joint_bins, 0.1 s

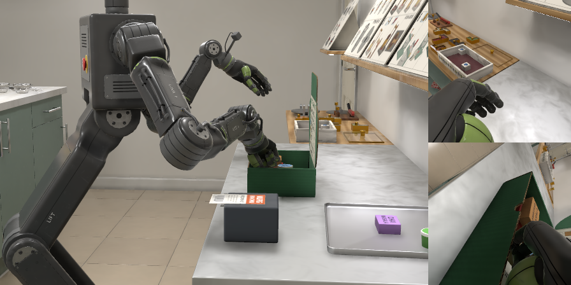R joints 9 51 -36 127 37 -54 -24, 394 -176 26, 39 -16 -91, 38 92 0, 22, tips 16 21 124, 15 71 125, 7 45 63, -10 43 56, -22 42 51. L joints 30 14 15 113 22 -93 46, 559 302 230, 41 -53 -74, -79 -61 0, 62, tips 15 -9 125, 21 -85 126, 4 -86 125, -12 -86 122, -27 -88 109. Torso joints 434. Base. Camera -244 -1741 415, 29 94 -17, 96 -30 0

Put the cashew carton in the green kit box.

128 128 128 128 128 128 128 60 128 125 128 128 131 128 128 128 128 128 128 128 128 128 128 128 128 128 128 128 128 128 164 128 128 128 128 128 128 128 128 128 128 128 128 128 128 128 128 128 128 128
